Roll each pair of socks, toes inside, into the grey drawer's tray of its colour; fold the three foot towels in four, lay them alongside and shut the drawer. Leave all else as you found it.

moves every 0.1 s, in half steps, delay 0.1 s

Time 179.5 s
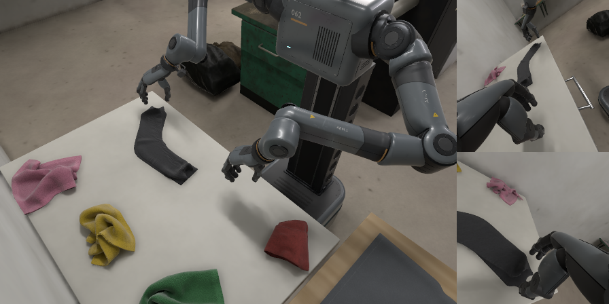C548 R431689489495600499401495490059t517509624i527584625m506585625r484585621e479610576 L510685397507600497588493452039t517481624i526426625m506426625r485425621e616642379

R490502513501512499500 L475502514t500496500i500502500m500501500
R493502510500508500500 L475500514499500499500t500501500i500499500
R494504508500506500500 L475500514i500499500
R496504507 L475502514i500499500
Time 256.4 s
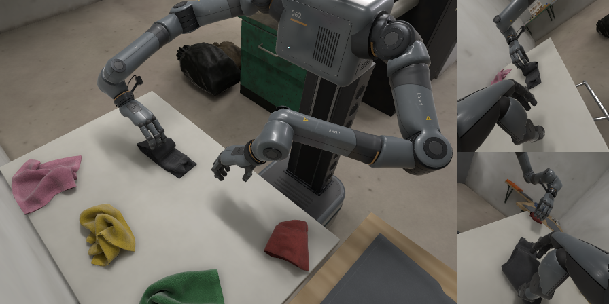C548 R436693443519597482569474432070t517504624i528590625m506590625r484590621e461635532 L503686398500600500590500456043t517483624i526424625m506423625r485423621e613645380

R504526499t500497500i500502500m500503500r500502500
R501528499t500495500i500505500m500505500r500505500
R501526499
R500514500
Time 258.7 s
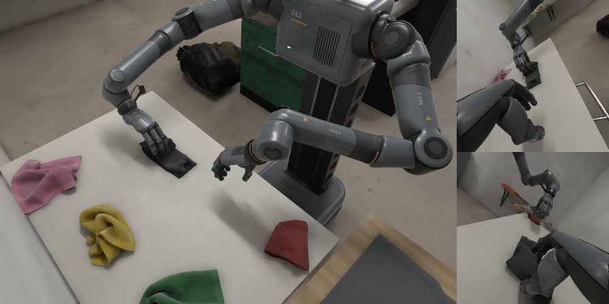C548 R437699441525594475566465434055t517514624i527584625m506586624r484584621e463640530 L503686398500600500590500456043t517483624i526424625m506423625r485423621e613645380

R504506496494500494500t500507499i500494499m500493500r501493500
R503504497494500494500t500506499i500494500m500494500r501494500
R503504500494500494500t500506499i500494500m500494500r501494500
R501502501493500493500t500505500i500494500m500495500r500495500
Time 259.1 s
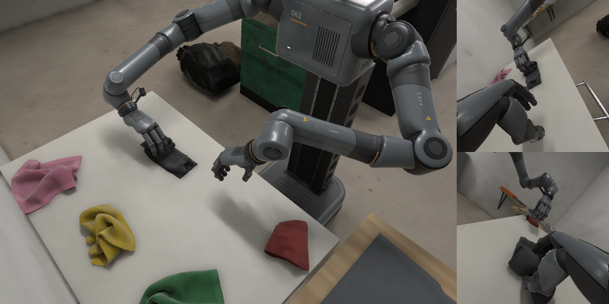C548 R438700440528592472565461435039t517522623i526577624m506579624r485577621e463641529 L503686398500600500590500456043t517483624i526424625m506423625r485423621e613645380

R500502500493500493500t500505500i500495500m500495500r500495500
R500502500494500494500t500505500i500495500m500495500r500496500
R500504500494500494500t500505499i500495499m500495499r500496500
R500504500494500494500t500505499i500495499m500495500r500496500
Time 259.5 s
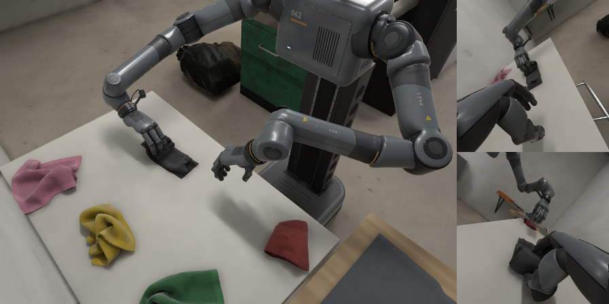C548 R438700440532589468563455437029t517527622i526572624m506573624r485571621e464643528 L503686398500600500590500456043t517483624i526424625m506423625r485423621e613645380

R500502500496500493500t500505499i500496499m500496500r500496500
R500502500494500494500i500497500r500497500
R499502501493500493500t501504500i500496500m500497500r500497500
R500502500494500494500r500497500
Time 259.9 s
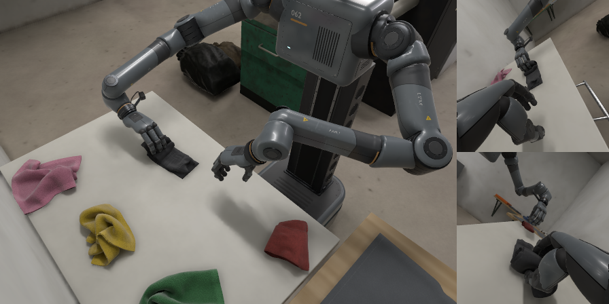C548 R438700440536586464561449439020t517531622i525568624m506569624r486567621e464644526 L503686398500600500590500456043t517483624i526424625m506423625r485423621e613645380

R500502500497500497500t501504499i500496499m500497499r500497500
R500502500t500504499i500496499m500496499r500497500
Rt500504499
hold
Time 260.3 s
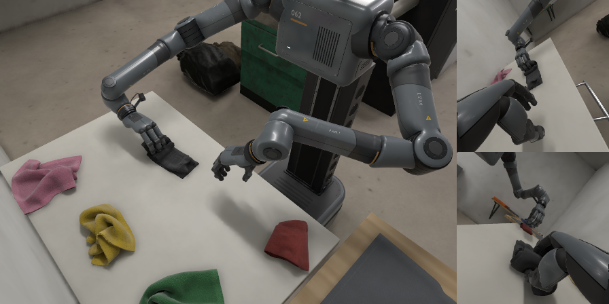C548 R438700440539584462559446441017t517533622i525566624m506566624r486563621e465645525 L503686398500600500590500456043t517483624i526424625m506423625r485423621e613645380

hold
Rr500499500
R501500499t500504499i500496500
hold
Rt500505499m500497500r500498500
hold
Rt501506499i500496499
Rm500496499r500498499
Ri500495499
hold
Rt501507498r500498500
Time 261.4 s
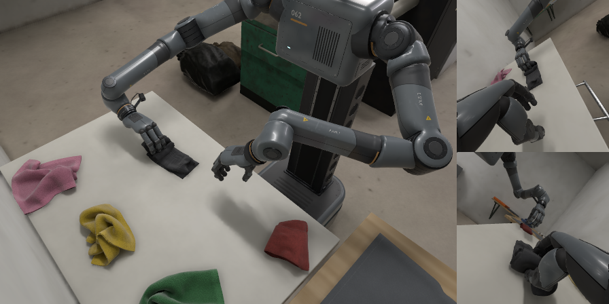C548 R438700440539584462559446441015t517533622i525564624m506564624r486561621e465645525 L503686398500600500590500456043t517483624i526424625m506423625r485423621e613645380

hold
R501500499503500503500
R501494499507498507500
R503488497513498513500
R504482496517498517500e487470521
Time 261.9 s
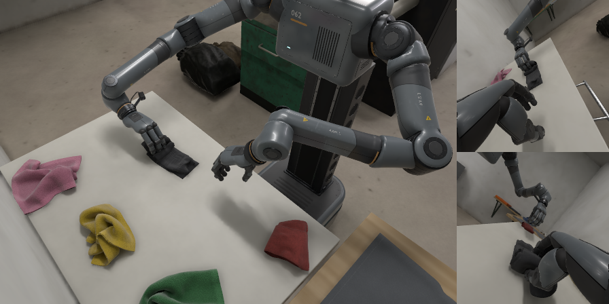C548 R438700440536587465562450439014t517533622i525564624m506564624r486560621e464644526 L503686398500600500590500456043t517483624i526424625m506423625r485423621e613645380

R504480496521498521500m500497499
R506478494521496524500
R507480493523496525500
R507482493521496524500i500496499
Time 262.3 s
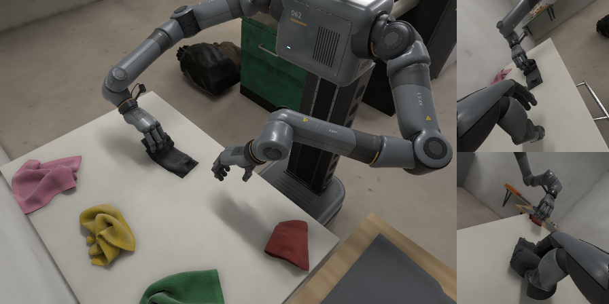C548 R439696439521596480570471434014t517533622i525563624m506563624r486560621e462638530 L503686398500600500590500456043t517483624i526424625m506423625r485423621e613645380

R508486494521496524500
R510486493521496524500
R513488490521496524500r500499500
R514488489521494524500
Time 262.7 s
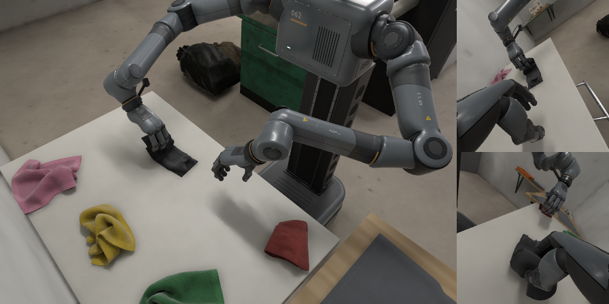C548 R440693438504600497574495433013t517533622i525563624m506563624r486559621e460632530 L503686398500600500590500456043t517483624i526424625m506423625r485423621e613645380

R517490489521494524500
R518492487521496524500
R518494487521496524500e494480475
R518494487520494525500
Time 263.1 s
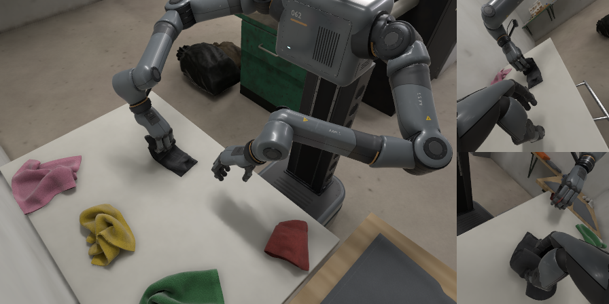C548 R443691436485598513575520437013t517533622i525563624m506563624r486559621e458628526 L503686398500600500590500456043t517483624i526424625m506423625r485423621e613645380

R518496487520494525500
R520502486520496525500
R520506486521496527500
R523510486521494527500
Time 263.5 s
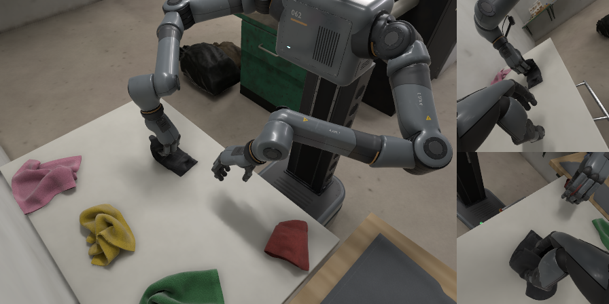C548 R447691434466590527571543444013t517533622i525563624m506563624r486559621e458626520 L503686398500600500590500456043t517483624i526424625m506423625r485423621e613645380

R524512484521494527500
R524516484521494527500
R523516486518494527500
R521516487517496525500
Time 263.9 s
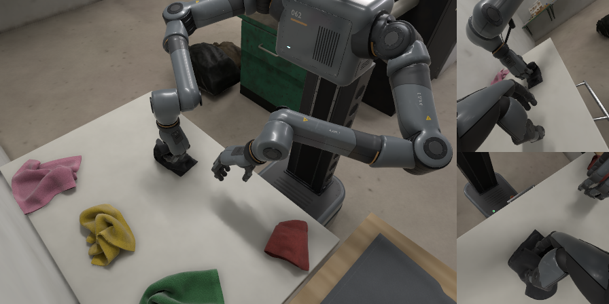C548 R451694431448576539562565456013t517534622i525563624m506563624r486559621e459626509 L503686398500600500590500456043t517483624i526424625m506423625r485423621e613645380

R520514489516496521500
R516512490511496517500
R510510493508498511500
hold
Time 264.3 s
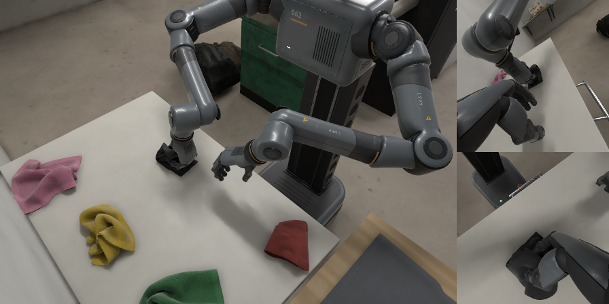C548 R454696429436563545552578465013t517534622i525563624m506563624r486559621e462628500 L503686397500600500590500456043t517483624i526424625m506423625r485423621e613645380

R501502501
Ri500496499
hold
hold
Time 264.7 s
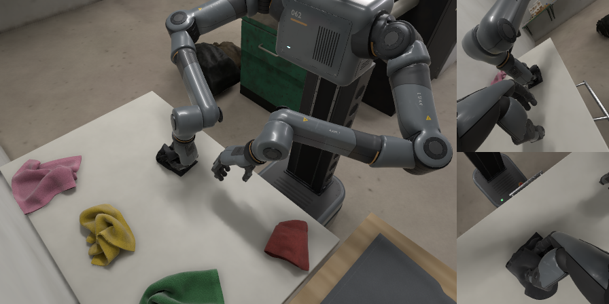C548 R454697429436562545551579465013t517534622i525562624m506563624r486559621e462628499 L503686398500600500590500456043t517483624i526424625m506423625r485423621e613645380

Rm500497500
hold
hold
Rt500507498r500499500
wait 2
Ri500496499
hold
R500502500t501508498
R500506500
R501506499497500497500
R501500499493500490500m500497499
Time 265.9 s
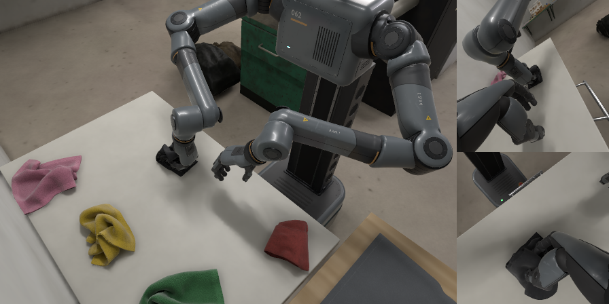C548 R454697429436562545551579465012t517534623i525562624m506562624r486558621e462629499 L503686398500600500590500456043t517483624i526424625m506423625r485423621e613645380

R503496500490500484500
R503496500489500483500i500496499
R503496497489500486500t500506498i500497499m500498499e493494518
R503496497489500486500t500501500i500499500m500500499r500503500
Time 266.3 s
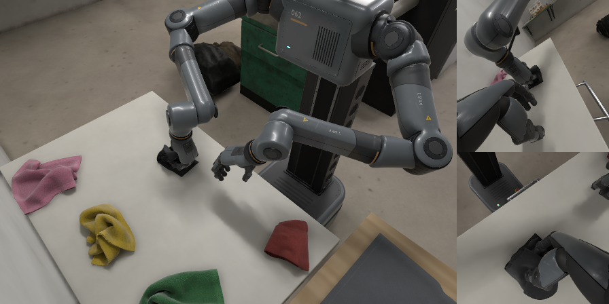C548 R455697429442571541558571460012t517534623i525562624m506562624r486558621e461629502 L503686398500600500590500456043t517483624i526424625m506423625r485423621e613645380

R503496497490500484500t499493501i501506500m500506500r499509500
R501496499490500484500t499496501i500502500m500502500r499506500
R503496500490500484500t500491500i501507500m500507500r499509500
R503498500490500484500t500496500i500502500m500502500r500502500
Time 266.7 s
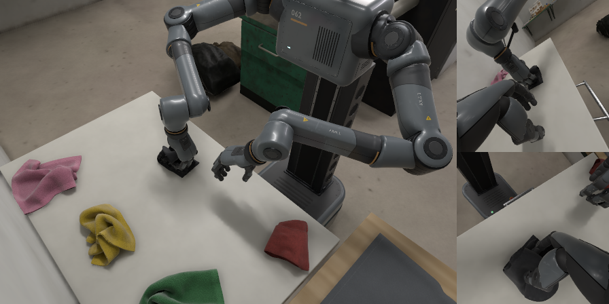C548 R456696428450579535566561455021t517529623i525566624m506566624r486564621e460628506 L503686398500600500590500456043t517483624i526424625m506423625r485423621e613645380

R503496497490500484500t500490500i501506500m500506500r499507500
R504498496490502484500t500498500i500501500m500501500r500502500
R503498497490502487500t500495500i501506500m500506500r499507500
R504496499490500487500t500495500i501507500m500508500r499508500
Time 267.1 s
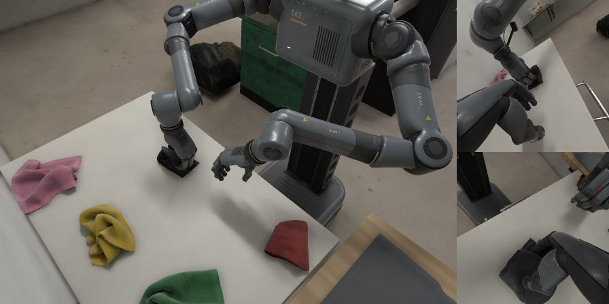C548 R457696427460587529572549451033t517521624i526571624m506570624r485570621e460629510 L503686398500600500590500456043t517483624i526424625m506423625r485423621e613645380

R503498500493500490500
hold
hold
hold
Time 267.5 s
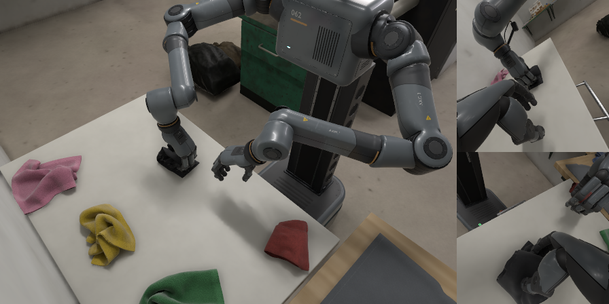C548 R458696427466591524575542448045t517516624i526577624m506578624r485578621e459630512 L503686398500600500590500456043t517483624i526424625m506423625r485423621e613645380

hold
R501494499499500496500t500499500i500501500m500501500r500501500
R501488499496500493500t500497500i500502500m500502500r500502500
R500484500493500490500t500496500i500504500m500504500r500504500
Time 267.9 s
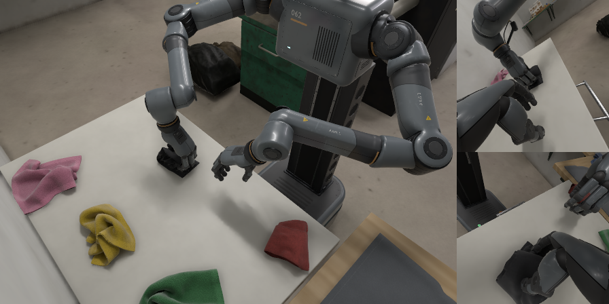C548 R458695426468592523576540448046t516516624i526578624m506579624r485579621e459630512 L503686398500600500590500456043t517483624i526424625m506423625r485423621e613645380

R500480500489500486500t500498500i500502500m500502500r500502500
R496476504487500482500t500496500i500504500m500503500r500503500
R489472508486500477500t500498500i500502500
R480472511483502475500t500497500i500503500m500503500r500503500
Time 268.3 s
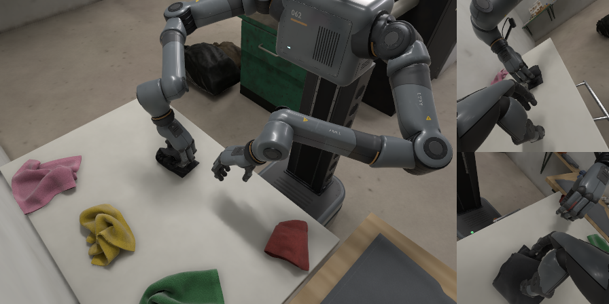C548 R458691427479596515580526446053t516512624i527581624m506582624r484582621e459629516 L503686397500600500590500456043t517483624i526424625m506423625r485423621e613645380

R477478514482502473500
R479488516482500473500t500498500i500502500
R477498517483500475500m500501500
R475504517483502475500
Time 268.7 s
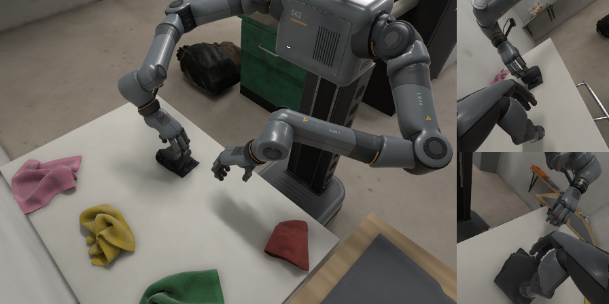C548 R454687429498600502582502443058t516510624i527584624m506584624r484584621e459630523 L503686398500600500590500456043t517483624i526424625m506423625r485423621e613645380

R473504518484502476500
R473506518486500477500e504510507
R477506517487500482500r500501500
R480504514490500484500
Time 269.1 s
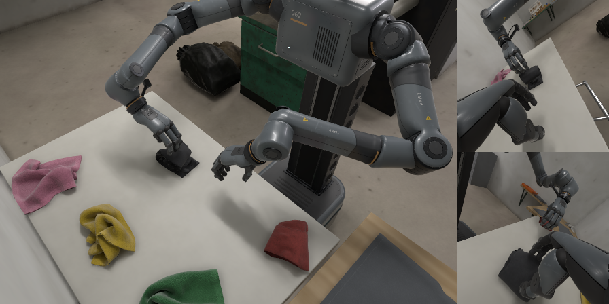C548 R449688433516598490581481444059t516509624i527584624m506585624r484584621e460633525 L503686398500600500590500456043t517483624i526424625m506423625r485423621e613645380

R486504511493500487500
hold
R499502501
R500500500500500500500
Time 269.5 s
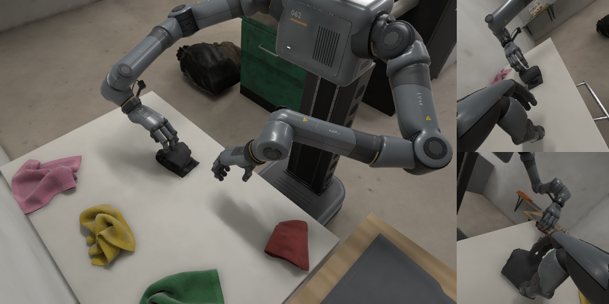C548 R446688434523596485579473445059t516509624i527584624m506585624r484585621e460635525 L503686398500600500590500456043t517483624i526424625m506423625r485423621e613645380

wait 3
R504502496499502499500t501496500i500504500m500504500r500503500
R507504493t501497500i500503500m500503500r500502500
R508506492497504497500t500492500i501507500m500508500r499507500
R510510490496506496500t500498500i500502500m500502500r500502500
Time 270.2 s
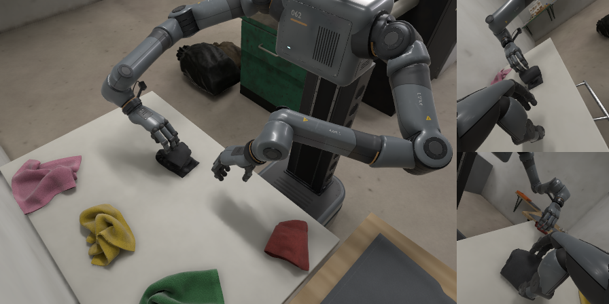C548 R447689434523596484578472445064t517507624i527587624m506587624r484587621e461636525 L503686398500600500590500456043t517483624i526424625m506423625r485423621e613645380

R508512492t500493500i501506500m500506500r499507500
R507516493499502499500t500498500i500502500m500502500r500502500
R506522494t500494500i501506500m500506500r499506500
R504530499t500498500i500502500m500502500r500502500
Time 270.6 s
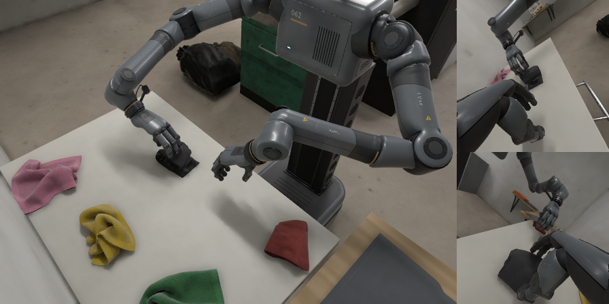C548 R449691432525595482576469443075t517501624i528592625m506593624r483593621e461638525 L503686398500600500590500456043t517483624i526424625m506423625r485423621e613645380

R503532500t500496500i500504500m500504500r500504500
R500530500
R500518500
hold
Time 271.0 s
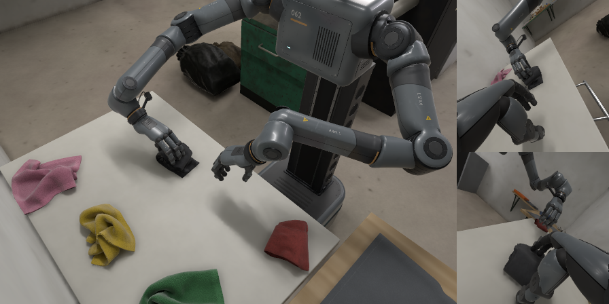C548 R449698431525595482576469443083t517497624i528596625m506597624r483596622e463641523 L503686398500600500590500456043t517483624i526424625m506423625r485423621e613645380

hold
hold
R500504500497500497500t500501500i500499500r500498499
R503504500t500504500i500497500m500498500r501494499
